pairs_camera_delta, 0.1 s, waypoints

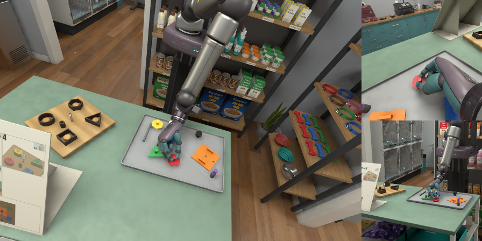R -27 141 699, 18 96 20, -84 26 -48, 3, tips 15 32 124, 16 58 125, 6 44 73, -10 40 65, -22 39 59. Base. Camera 633, 21 -66 -72

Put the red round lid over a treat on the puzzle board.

position x=+2 y=-7 z=-7 rotation rx=+0.9 ry=+0.0 rz=-0.3 grip=-3 thumb thumb_x=+1 thumb_y=+11 thumb_z=-4 index index_x=+1 index_y=-11 index_z=-3 middle middle_x=+0 middle_y=+0 middle_z=-5 ring ring_x=+0 ring_y=+0 ring_z=-4 little little_x=+1 little_y=+1 little_z=-3 | base forward=+0 left=+1 turn_left=+0.0
